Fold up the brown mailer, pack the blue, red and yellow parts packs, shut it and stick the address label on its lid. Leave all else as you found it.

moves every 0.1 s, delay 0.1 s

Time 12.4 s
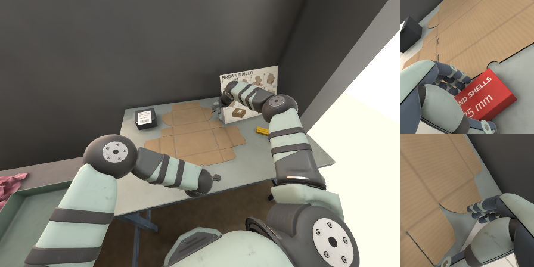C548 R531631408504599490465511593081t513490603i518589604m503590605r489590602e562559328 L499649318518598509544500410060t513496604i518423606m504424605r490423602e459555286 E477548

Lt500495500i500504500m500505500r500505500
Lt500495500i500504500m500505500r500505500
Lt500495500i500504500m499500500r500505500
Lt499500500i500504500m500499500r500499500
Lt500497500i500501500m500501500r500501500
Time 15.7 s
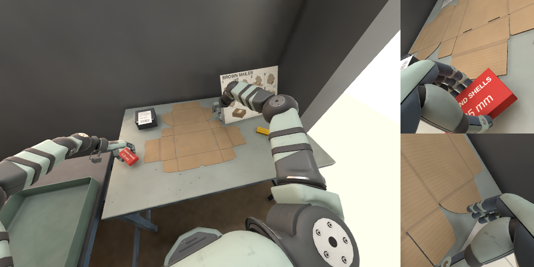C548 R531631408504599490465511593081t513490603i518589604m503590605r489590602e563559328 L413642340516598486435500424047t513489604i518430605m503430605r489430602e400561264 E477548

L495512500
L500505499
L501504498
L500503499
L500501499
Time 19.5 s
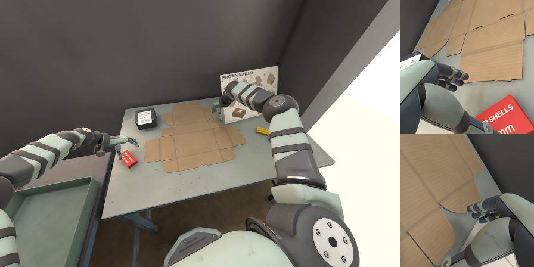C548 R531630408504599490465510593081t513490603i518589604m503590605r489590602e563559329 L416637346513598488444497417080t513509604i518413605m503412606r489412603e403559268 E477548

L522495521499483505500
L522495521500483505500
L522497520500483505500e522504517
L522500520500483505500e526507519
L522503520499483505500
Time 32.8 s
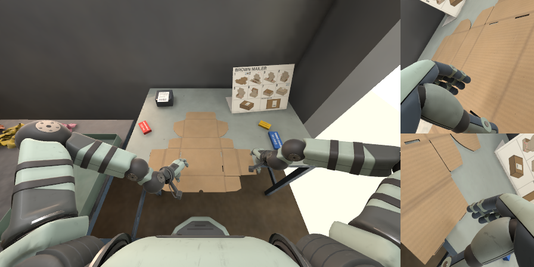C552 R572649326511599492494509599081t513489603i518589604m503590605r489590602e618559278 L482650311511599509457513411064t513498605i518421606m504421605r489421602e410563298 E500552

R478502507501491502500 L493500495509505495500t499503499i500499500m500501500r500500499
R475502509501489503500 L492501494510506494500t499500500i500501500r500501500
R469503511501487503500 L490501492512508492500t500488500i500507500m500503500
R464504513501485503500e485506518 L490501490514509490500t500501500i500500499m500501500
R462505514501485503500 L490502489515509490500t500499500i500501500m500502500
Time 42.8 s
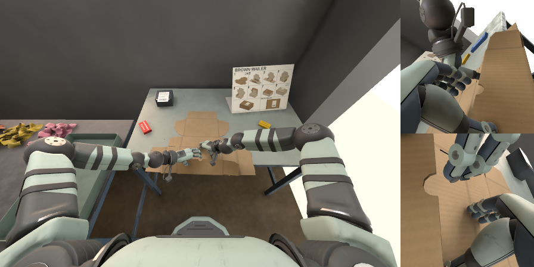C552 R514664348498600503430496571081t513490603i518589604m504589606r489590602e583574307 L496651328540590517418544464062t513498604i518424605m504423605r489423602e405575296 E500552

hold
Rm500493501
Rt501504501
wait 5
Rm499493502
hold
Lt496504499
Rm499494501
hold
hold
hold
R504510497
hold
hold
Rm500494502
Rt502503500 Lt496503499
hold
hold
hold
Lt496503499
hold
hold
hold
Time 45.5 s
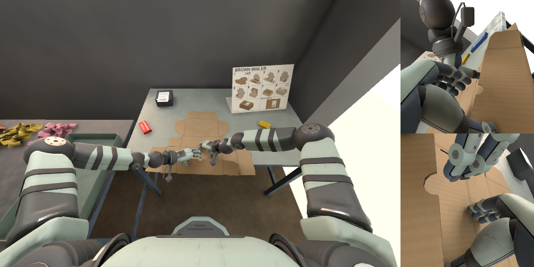C552 R514664348498600503429497571081t513491602i518589604m504590605r489590602e584574307 L496651329540590517418544464061t513498604i518424605m504423605r489423602e405575296 E500552

Lt496502500
Lt496501500
Rm499493501
Lt496500500
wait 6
L500485502t498497500i500502500m500502500r500501500
Rt501503501 L499466503t500498500i500501500m500501500r500504500e489480493
L493459509t500490500i500505500m500503500
R504508496499501499500 L485466515t501479499i500511500m500506500
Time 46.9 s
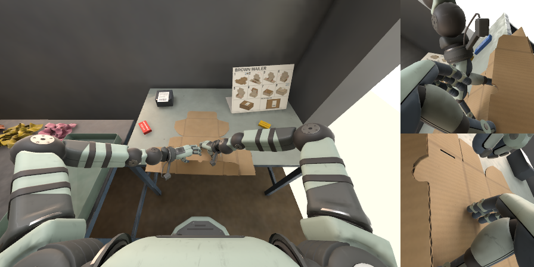C552 R514664348498600503429497571081t513490602i518589604m503589605r489590602e583574307 L495642329540590518418544464058t513496604i518425605m504424605r489425602e402571294 E500552

R503498494499504499500m499494502 L476478522t502472496i500516499m500509499
R501489490499508499500 L468490528501501499500t500506500i500498500m500501500
R496486486499510500500t500500501 L464500530503502498500i500493500
R492490482499511500500t499497500m501503499 L464506529506503496500
R490496480499512499500m501506499 L465512529508504494500
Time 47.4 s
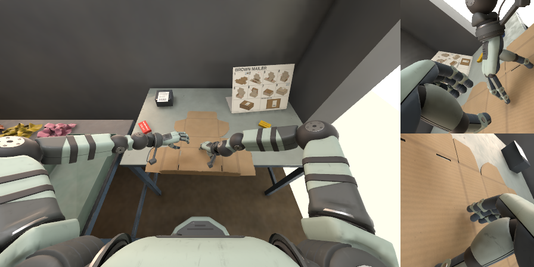C552 R513660343499600501438498578081t513492604i518589604m503583607r489590602e584571306 L480635342543588520418547467047t513489604i518430605m504428605r489427602e396564287 E500552

R490499480500513499500 L465517529510505492500
R491501480500512500500t500499500m500503499 L466519529512506492500
R491503480500511500500 L468519529512506492500
R493509484500509500500e484513503 L471517527511506492500
R495515488500507500500e486517502 L473517524510505493500e521556502
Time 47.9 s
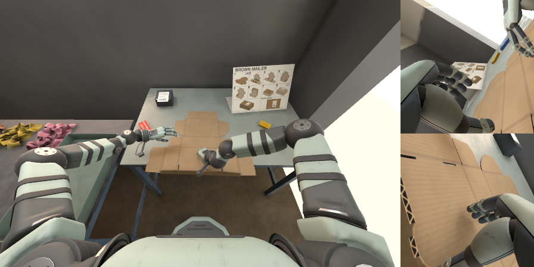C552 R507661333500600501456499590081t513489603i518589604m503589605r489590602e577572308 L463644359557576530424563486053t513494604i518428605m504428605r489427602e399579289 E500552

R497514491502505500500e489515501 L479517517507503495500
R499507494507502499500e492510501 L489517509
R501505494510500499500 L500516504
R501504495512500499500m501499501 L503515503
R501504495512500499500 L503515503
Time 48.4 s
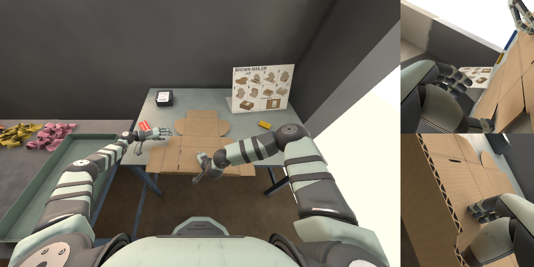C552 R506664331500599512462489592081t511490603i518589604m503591605r489590602e572578309 L456653366563570533427568495053t513494604i518428605m504428605r489427602e409600291 E500552

R501505495512499500500t502500500m501499501 L503515503
R501504496509499500500 L503512502
Rt503499500m502498501
R501504499501500499500t503499500
Rm502497501
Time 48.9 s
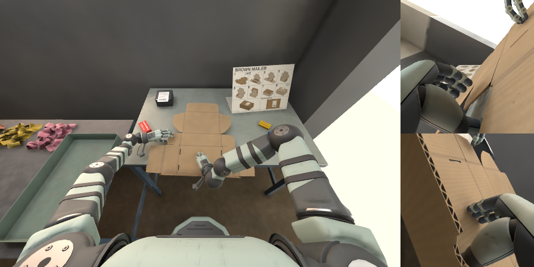C552 R506664330501596527462475589081t512490603i518589604m503591605r489590602e569579310 L457659367563570534427568494053t513494604i518428605m504428605r489427602e417607292 E500552

R501504498t503500500
hold
Rt504500500
hold
L502498498
Rm501497500
Rm501496500
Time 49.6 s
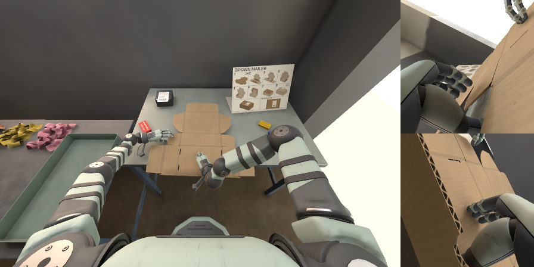C552 R506664330502596528462475589081t512489603i518589604m504591605r489590602e569579310 L457658367563570534427568494053t513494604i518428605m504428605r489427602e417607292 E500552

hold
Rt504501500m501496501
L503499499
L513498498
Rt505502501 L524496497
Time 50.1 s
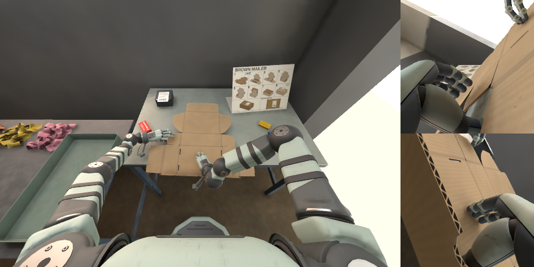C552 R506664330502596528462475589081t512489603i518589604m504591605r489590602e569579310 L458658367563570534427568494053t513494604i518428605m504428605r489427602e417607292 E500552

Rt505502501m501495502 L524490496500501503500
Rt505503501 L519483495499502507500
Rt505504501 L514476494498503510500
Rt504505501m501496501 L515473492498503511500t501498500e484451507
Rt504506501 L519474492497503513500e491453507
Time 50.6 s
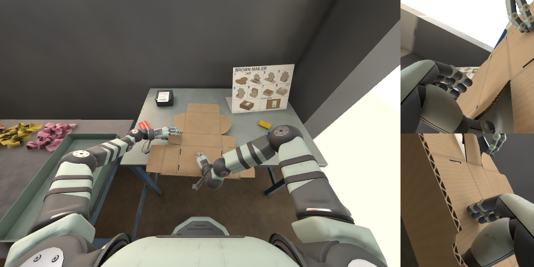C552 R506664330502596528462475589081t514489603i518589604m503590606r489590602e569579310 L468651365556577531420560495055t512496604i518428605m504428605r489427602e410593295 E500552

Rt503506501 L523478492497504514500t501497501
Rt503504501 L528483493498504515500t501497501
Rt502503500 L531488495498504515500
L532495496499504514500t501497500
Rt501504500 L532501498499504512500
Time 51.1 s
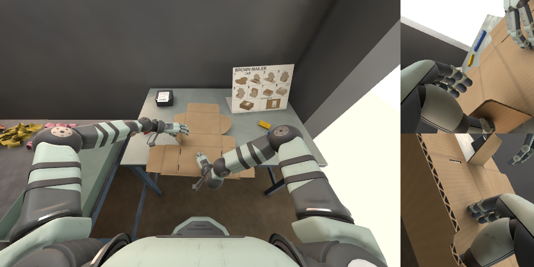C552 R506664330501596528462475589081t515490603i518589604m503590605r489590602e569579310 L480642362536590524407537499054t512494605i518428605m504428605r489427602e411570300 E500552

Rt501503500m501495500 L531507499499502511500t501497500
L530512502499499510500t501497500
Rt500503501 L526517503500498510500
L521519503500498509500
Rt500503501 L513513502500498505500
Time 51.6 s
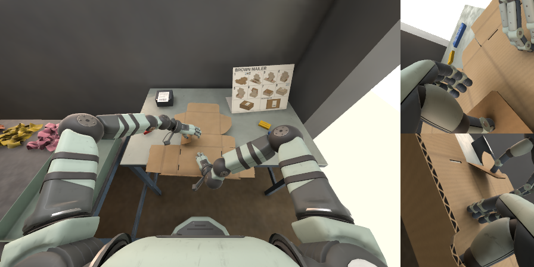C552 R506664330501596528462475589081t514490602i518589604m503589605r489590602e569579310 L495649362518596523402518500052t513493605i518428605m504428605r489427602e426565307 E500552

Rt499504501
Rm500496502
hold
Rt498503500 Lt500499500
Rm501496501
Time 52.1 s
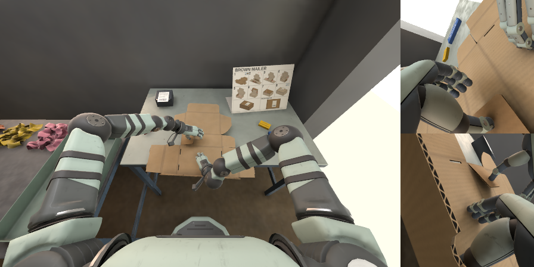C552 R506664330501596527462475589081t514491603i518589604m503589605r489590602e569580310 L497651363515596523401516499051t513492605i518428605m504428605r489427602e430566309 E500552

Rt498503500 L500501500t499500499
L500502501
Rm501496501
L500500500t499501500
hold
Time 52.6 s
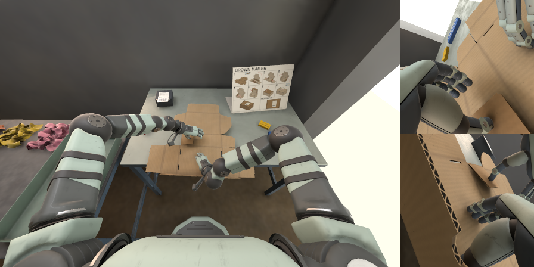C552 R506664330501596527462475589081t514491602i518589604m503589605r489590602e569580310 L497651363515596523401516499051t513492604i518428605m504428605r489427602e430566309 E500552

Lt500501501
Rt497503501m501497501 Lt500501501
hold
L496495498500501498500t500496500i500504500m500503500r500503500
Rt497504500 L487486496500502494500t500492500i500507500m500507500r500507500
L479481496500502491500t500490500i500510500m500510500r500510500
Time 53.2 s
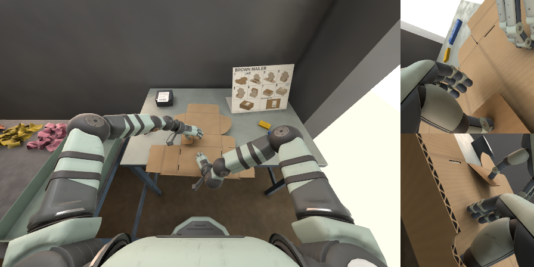C552 R506664330501596527462475589081t514490602i518589604m503589606r489590602e569580310 L495650362517596523402518500049t512492605i518430605m504429605r489428602e429566308 E500552

Rt496504500m501497500 L474482496500501490500t500489500i500511500m500511500r500511500
Rm501497500 L475487498500501495500t501498500i500502500m500501500r500507500
L481494500498501502500t501493498i500504499m500502499r500506500
L488500501496501509500t501491498i500505499m500503499
L492504502494500514500t501490498i500507499
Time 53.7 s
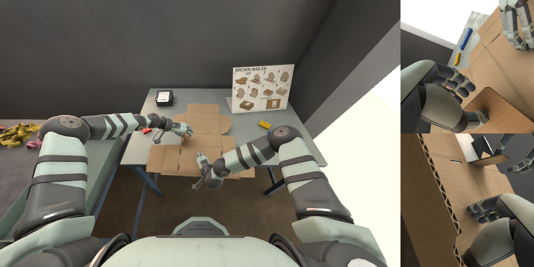C552 R506664330501596527462475589081t513491602i518589604m503590605r489590602e569580310 L484643362524595521403525501028t513480604i518440605m504438605r489441603e419564304 E500552

L495504502494500516500t500493499m500504500
L494504502494500517500t500494499i500504500m500503500e522490507
L494504501494500517500t500493498i500505499m500504499
L494504502494500517500t501493498i500505499m500504499
Rm501497501 L495504502495500513500t499508502i500495501m500499501
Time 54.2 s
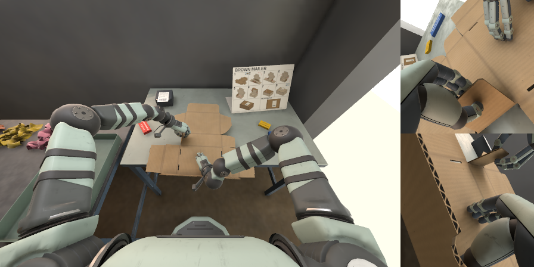C552 R506664330501596527462475589081t513491602i518589604m503590605r489590602e569580310 L479646362496599510400496500009t513469602i518449604m504445604r489443602e428557307 E500552

L498501501498500507500
Rt496503500
hold
hold
Rm501496502
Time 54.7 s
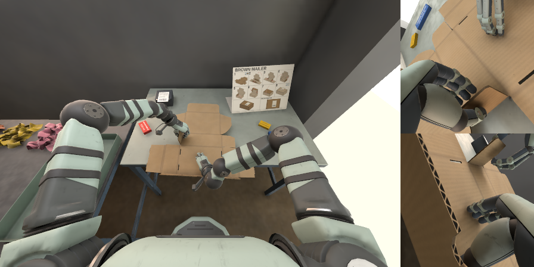C552 R506664330501596527462475589081t513491602i518589604m503590605r489590602e569580310 L478646363486599507401486501022t512477604i518443605m504443605r489443602e435555308 E500552

Lt500497500i500503500m500503500r500504500
Lt500495500i500504500m500505500r500506500
Li500505500r500506500
Lt500496500i500505500m500505500r500506500
Lt500496500i500505500m500505500r500506500
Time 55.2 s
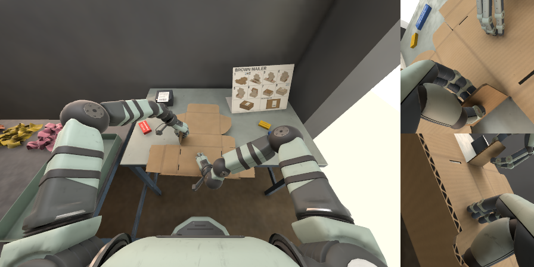C552 R506664330501596528462475589081t513491602i518589604m503590606r489590602e569580310 L478646363486599507401486501013t512474604i518447605m504448605r489448603e434555308 E500552

Li500505500m500505500r500506500
Rm501497500 Lt500496500i500505500m500505500r500506499
Lt500496500i500505500m500505500r500505499
Lt500496500i500505500m500505500
Lt501497499i500501499m500500499r500501500
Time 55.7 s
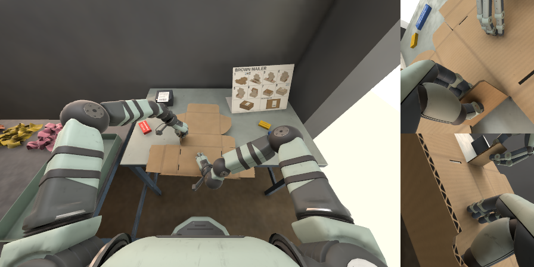C552 R506664330501596527462475589081t513491602i518589604m503590605r489590602e569580310 L478646363486599507401486501002t512470605i518455606m504455606r489456602e435555308 E500552

Lt501492497i500503498m500501499r501502499
Lt502487495i499505497m500502498r501503499
hold
Lt501488495i500506497m500504498
Li500506498
Lt501488496
hold
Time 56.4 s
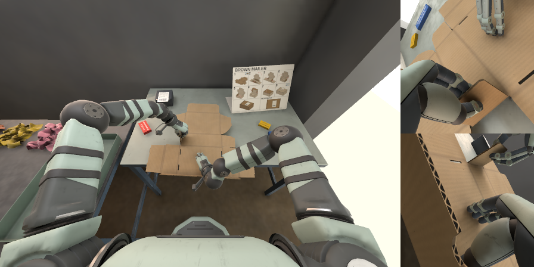C552 R506664330501596527462475589081t513491602i518589604m503590605r489590602e569580310 L478646363486599507401486501000t512468604i518457605m503456605r490456603e434555308 E500552

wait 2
R501504502497499500500 L501502499499499500500
R501505502493499500500 L501504498497499500500
R501505503490499500500e508500498 L501506497496498501500
R502506502490499499500e508502498 L501507497495498501500
R502506502490499499500m501497502 L501508496495498501500
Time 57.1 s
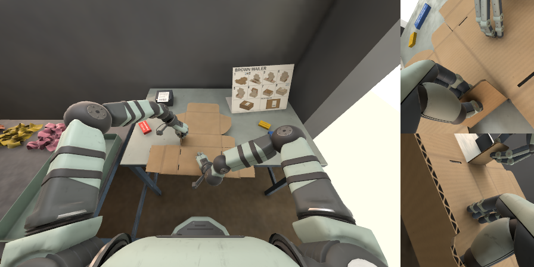C552 R506664330500598520462482591081t512491602i518589604m503589605r489590602e571580310 L478648362486599504401486500000t512468604i517457605m503456605r490456603e435557309 E500552

R502506502489499499500m501498502 L501507495495497501500
R502507501489499499500 L501505493497497501500
R502507501489500499500t499503501 L501502490500497500500
R503507500492500499500m500500502 L501500485504497500500
Rt502499501m499503502 L501498481508496499500t504486495r500504498
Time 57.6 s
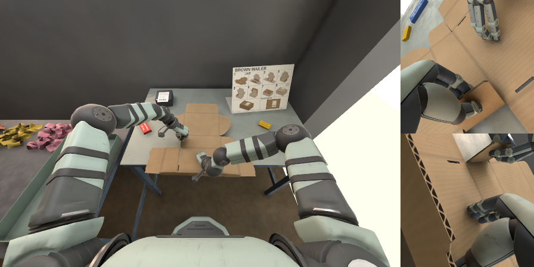C552 R505664331499600505462495592081t510493602i518589604m505586605r489590602e573578309 L478652360484599498401484496000t511468604i517457605m503456604r490456603e436559309 E500552

Rt502496501m498506502 L503499480509495499500
Rt503496500m498508501 L504500481508493500500
Rm497510500 L506502483506491501500
Rm497511500 L507505485505490502500
Rm496512499 L507507487505489502500t507486495
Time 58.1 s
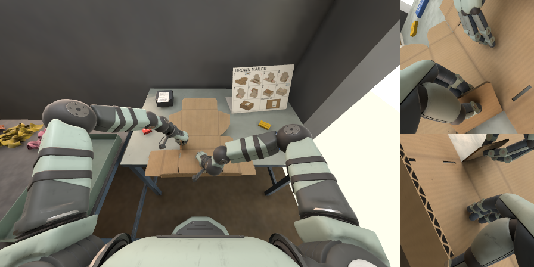C552 R505664331499600503461497592081t512490603i518589604m505583606r489590602e573578309 L479652353484598511403486483000t510468604i517457605m503457604r489457602e428553306 E500552

Rm496513499 L506508488505488501500
Rm496513498 L505509489505487499500
L504510490505488498500
R503507500497500499500t499500500 L503510490505488497500
Rm499501500 L503511490505489496500e492514500
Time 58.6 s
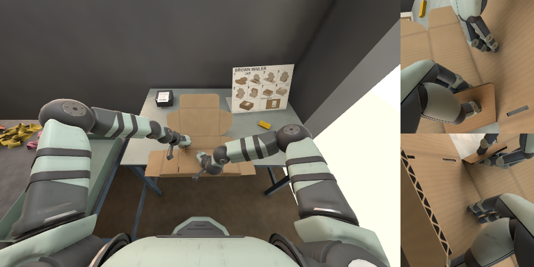C552 R506664331499600502462498592081t514489603i518589604m502596604r489590602e573578309 L482655349481596518409489461000t510468604i517457605m503456604r489457602e427553306 E500552

Rm499499501 L503511491505489495500
Rt498501500m499498501 L502511493504490494500
Rm500496501 L501512495501493497500
Rt498502500m500495501 L501513496498497501500
Rm501494502 L501514497497499503500t506488496i500509497
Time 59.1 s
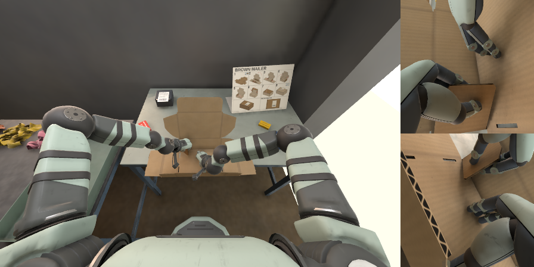C552 R506664331499600502462498592081t513489602i518589604m502596604r489590602e573578310 L483657347484596523417499445000t512467604i517455605m503456604r489458602e425558306 E500552

Rt498504501m501493502 L500514498496499503500
Rt498506501m501491502 L499514499496499503500t502489496i499510496r500500501
R502506499t498507502m501490503 L500514499496499503500
Rt498508502m501489503 L500515499495499503500
Rt498508502m501487503 L499515499495498503500t500488496m500501500r500501500
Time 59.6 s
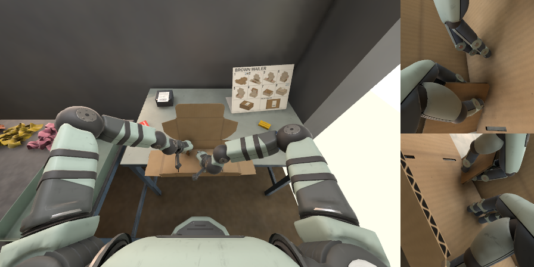C552 R506664332499600501462498593081t513489603i518589604m502596604r489590602e573578310 L484662346480596518418493443000t515467604i517456605m503458604r490460601e429559308 E500552

Rt498507501m501486502 L499512499
Rt498506501m501485503
Rm501485503
Rt498504500m501485502
Rt498503500m501485502
hold
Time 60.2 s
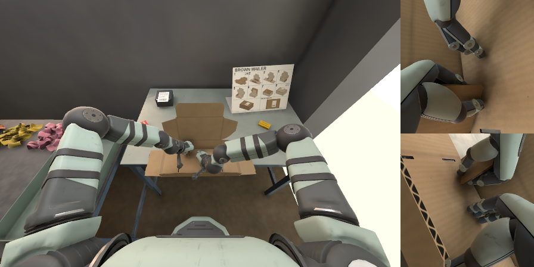C552 R506664332499600502462498593081t513491603i518589604m503591604r489590602e573578310 L484664346477596514419490442000t515467604i517456605m503458604r490462601e431560309 E500552

Rt498504501m501486502
hold
hold
Rt499504501
Rm501486503
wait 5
Rt500503500 Lt500487495i500507497m500502499
hold
Rm501487501
Rt500503501
hold
hold
hold
Rt500503501
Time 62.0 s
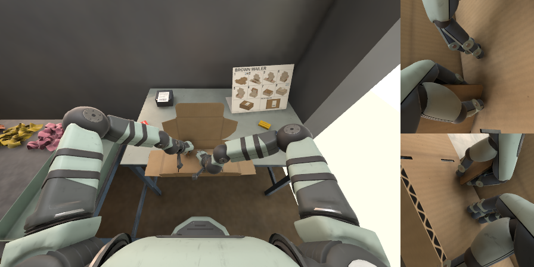C552 R506664332499600502462497593081t512492603i518589604m504588605r489590602e573578310 L484664346477596514419490442000t515467604i517456605m503458604r490462601e431560309 E500552

Rm500489502
Rt501503500
hold
Rm500490501
Rt501502501
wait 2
Rm500490502
hold
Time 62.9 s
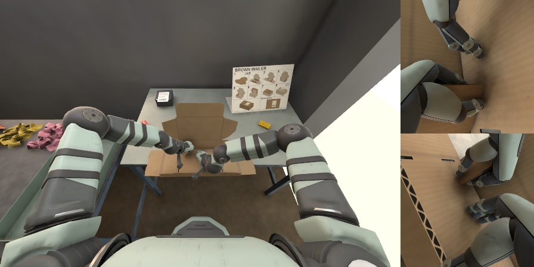C552 R506664332499600502462498592081t513493603i518589604m504589605r489590602e573578310 L484664346477596514419490442000t515467604i517456605m503458604r490462601e431560309 E500552

Rm500491502
Rt502502500
hold
hold
hold
hold
Rm500491502
hold
hold
hold
hold
Rt502502501
Rm499492502
Rm499492501
hold
Rt503502500
hold
hold
hold
hold
Rm500492502
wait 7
Rm499493502
hold
hold
Rt503501501
hold
hold
hold
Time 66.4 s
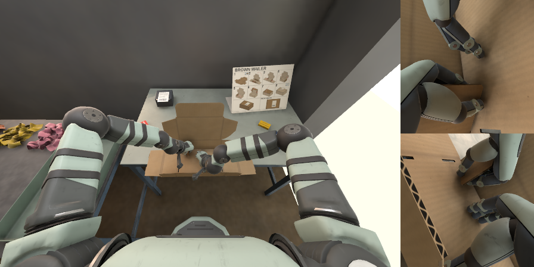C552 R506664332499600502462498592081t513493603i518589604m503589605r489590602e573577310 L484664346477596514419490442000t515467604i517456605m503458604r490462601e431560309 E500552

hold
hold
hold
hold
hold
hold
Rt503501500
Rm500494501
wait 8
Lt501487495r500501500
hold
hold
hold
hold
Rm499495502
Rt502502501
hold
Rt502501500
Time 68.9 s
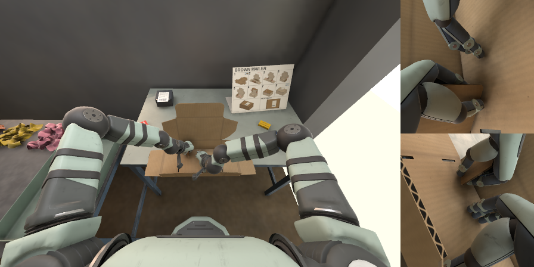C552 R505664332499600502462498592081t513493603i518589604m503590605r489590602e573577310 L484664346477596514419489442000t515467604i517456605m503458604r490462602e431560309 E500552

Rt502501500
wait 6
Rm500495501 Lr500502499
hold
hold
R502486500t500510502i500497501m500495500r500497500 Lt501483493i500508497
R504465503498499499500t499510502i500494501m500493500r500493500 Lt503474487i499514494m501505498r501502499
R509452507500497501500i500491501m500492500r500491500e519468496 Lt502471484i499516492m501506497r501501499
R518455505501494502500t499503500i500494500m500495500r500490500e534473491 Lt502471484
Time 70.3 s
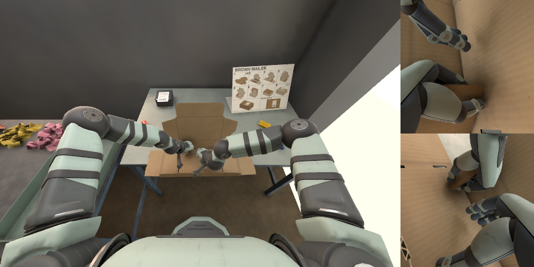C552 R507654332500600501461499592071t513501605i518584605m503584605r490585602e574572310 L484664346477596514419489442000t515467604i518457605m504459604r490463601e431560309 E500552

R533467503503490504500i500496500m500495500r500495500e557486478 Li498517491r500503498
R545481502505486505500t500498500i501500500m500500499r500497500 L498507498499500501500
R550490501506484507500t500511500i500493501m500496500r500499500
R550493501506484507500t500500499i500499500m500499500 Lr501502499
R549496501506484507500t500502500i500499500m500498500r500499500 Lr501501500
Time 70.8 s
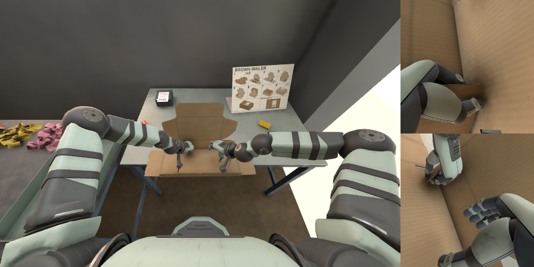C552 R526641333490599507442488581058t513507605i518577606m503578605r490578602e603566295 L484664346477596514419489443000t515467604i517457605m504459604r489463601e431560309 E500552

R549497502506484507500t500495499i500500499m500499500
R549498503506484507500t500497500
R547499506506484507500
R542504513506484507500
R537510522506484507500
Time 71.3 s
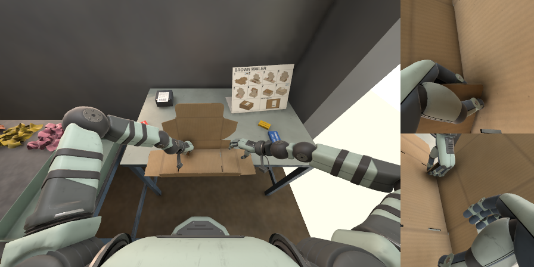C552 R552640336474596514424471558061t513503604i518576605m504576605r490577602e623570270 L484664346477596514419489442000t515467604i518457605m504459604r490462602e431560309 E500552

R527517532505484506500
R518521540505486506500e478519538 Lr500502498
R511523542504488505500e472526540
R507524540504490505500
R491522528504492504500
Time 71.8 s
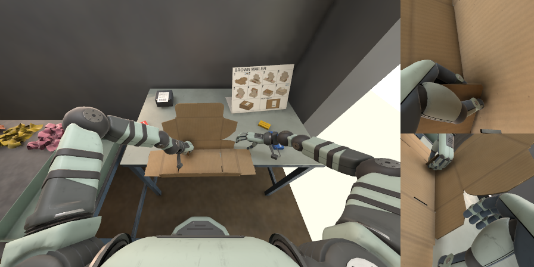C552 R563650354460591514416458534061t512503604i518576605m504576605r490577602e616577281 L484664346477596514419489443000t515467604i518457605m504459604r490463601e431560309 E500552

R471522512502495502500
R471515502501498500500
R486506500
hold
Ri500501500
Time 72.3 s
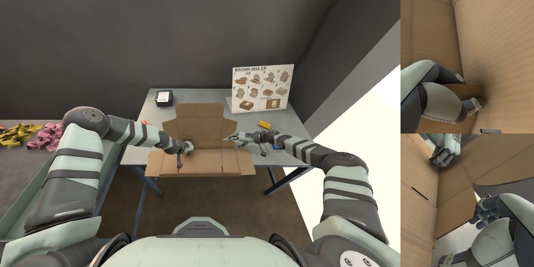C552 R555657359457589514415455527061t512503604i518576605m504576605r490577602e606587290 L484664346477596514419489443000t515467604i518457605m504459604r490463601e431560309 E500552

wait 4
R500500500
hold
R499500500
hold
R500500496
R501498484500503500500
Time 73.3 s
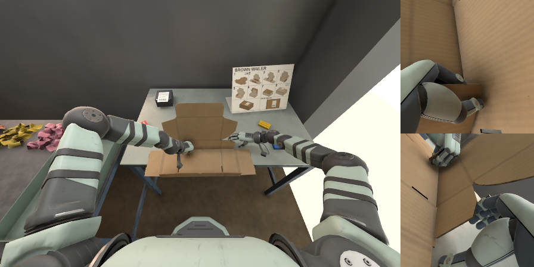C552 R555657359457589514415455527061t512503604i518577605m504576605r490577602e606587291 L484664346477596514419489443000t515467604i517457605m504459604r490463601e431560309 E500552

R501496473500506500500
R497496467500508499500
R490496468500509499500i500499501
R483496471500509499500
R478496476500508500500
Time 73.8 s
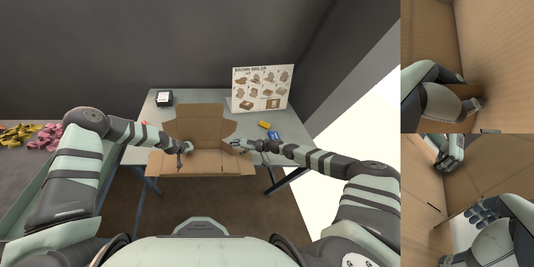C552 R554656347460590518418456536062t512503604i517577605m504576605r490577602e616582280 L484664346477596514419489443000t515467604i517457605m504459604r490463601e431560309 E500552

R473497481499507500500i501499500
R469499487499506499500e499506500
R467500494500506499500i502501500
R467500502500506499500
R469500510500507500500
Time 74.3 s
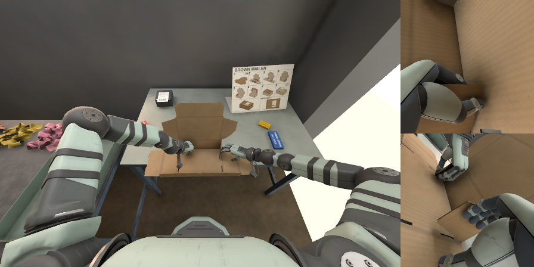C552 R540655339463590523423457548060t513503604i518575606m503576605r490577602e618583278 L484664346477596514419489443000t515467604i517457605m504459604r490463601e431560309 E500552

R474500513500506500500i499501499
R485501508
hold
Rr500502500
hold
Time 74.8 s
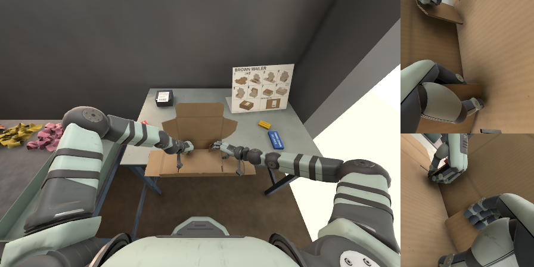C552 R530655343465590526427457553061t513503604i518577605m503576605r490575602e612585284 L484664346477596514419489443000t515467604i517457605m504459604r490463601e431560309 E500552

hold
R500496498r500502500
R504484492
R509473487499499499500r499503500
R514469488498500498500
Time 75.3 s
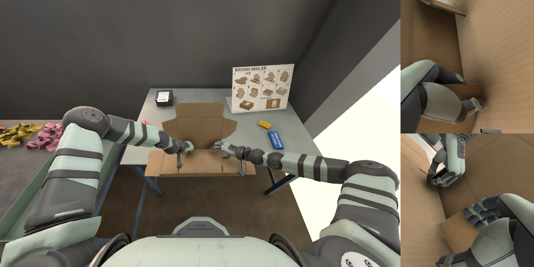C552 R531651341466590525427457553061t513503604i518577605m503576605r490577602e614583282 L484664346477596514419489443000t515467604i517457605m504459604r490463601e431560309 E500552

R514473491497503497500
R511483494494509495500r500499500
R507493496491513494500
R504498497491514493500
R502500498492512493500e497497506
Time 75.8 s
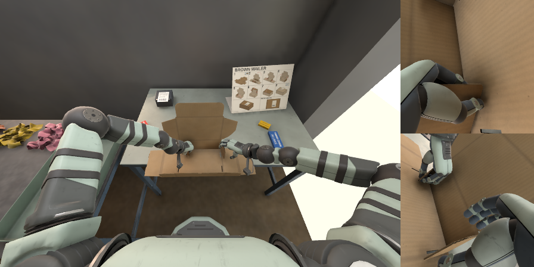C552 R538642337475595520433469567061t513503604i518577605m503576605r489578602e620575276 L484664346477596514419489443000t515467604i517457605m504459604r490463601e431560309 E500552

R501500499496507496500
R500500499
hold
hold
R505504500 Lt501474487i499515493
